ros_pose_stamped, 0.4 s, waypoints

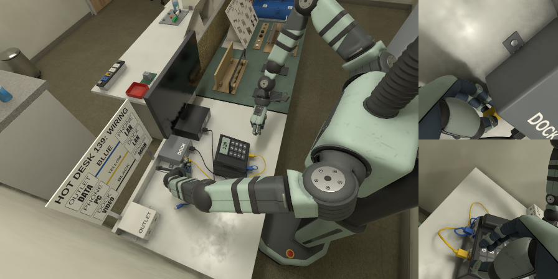R 334 -71 186, -17 -1 -99, -3 100 0, 22, tips 13 26 105, 17 57 106, 4 64 105, -8 28 56. L 592 184 47, 38 -91 -17, 14 -12 98, 7, tips 6 -38 102, 20 -56 106, 2 -58 109, -8 -28 56. Base. Camera 168 452 942, 37 -40 -84, -82 -56 -10
right_pose: {position: {x: 0.3341, y: -0.0708, z: 0.1860}, orientation: {x: 0.014, y: -0.996, z: 0.003, w: 0.083}}
right_gripper: {position: 0.0223}
right_thumb: {thumb_x: 0.0127, thumb_y: 0.0258, thumb_z: 0.1049}
right_index: {index_x: 0.0169, index_y: 0.0573, index_z: 0.1063}
right_middle: {middle_x: 0.0037, middle_y: 0.0639, middle_z: 0.1052}
right_ring: {ring_x: -0.0080, ring_y: 0.0276, ring_z: 0.0563}
left_pose: {position: {x: 0.5919, y: 0.1844, z: 0.0468}, orientation: {x: 0.743, y: 0.178, z: 0.101, w: 0.637}}
left_gripper: {position: 0.0065}
left_thumb: {thumb_x: 0.0063, thumb_y: -0.0381, thumb_z: 0.1022}
left_index: {index_x: 0.0197, index_y: -0.0561, index_z: 0.1062}
left_middle: {middle_x: 0.0015, middle_y: -0.0584, middle_z: 0.1090}
left_ring: {ring_x: -0.0079, ring_y: -0.0277, ring_z: 0.0562}
base: {forward: 0.0000, left: 0.0000, turn_left: 0.000}

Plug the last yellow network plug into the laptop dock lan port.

right_pose: {position: {x: 0.3349, y: -0.0701, z: 0.1857}, orientation: {x: 0.014, y: -0.996, z: 0.003, w: 0.083}}
right_gripper: {position: 0.0225}
right_thumb: {thumb_x: 0.0127, thumb_y: 0.0259, thumb_z: 0.1049}
right_index: {index_x: 0.0162, index_y: 0.0573, index_z: 0.1063}
right_middle: {middle_x: 0.0037, middle_y: 0.0644, middle_z: 0.1059}
right_ring: {ring_x: -0.0077, ring_y: 0.0273, ring_z: 0.0559}
left_pose: {position: {x: 0.6022, y: 0.1838, z: 0.0511}, orientation: {x: 0.732, y: 0.224, z: 0.132, w: 0.631}}
left_gripper: {position: 0.0000}
left_thumb: {thumb_x: 0.0161, thumb_y: -0.0645, thumb_z: 0.0869}
left_index: {index_x: 0.0180, index_y: -0.0404, index_z: 0.1011}
left_middle: {middle_x: 0.0031, middle_y: -0.0422, middle_z: 0.1032}
left_ring: {ring_x: -0.0081, ring_y: -0.0274, ring_z: 0.0559}
base: {forward: 0.0001, left: 0.0001, turn_left: 0.000}
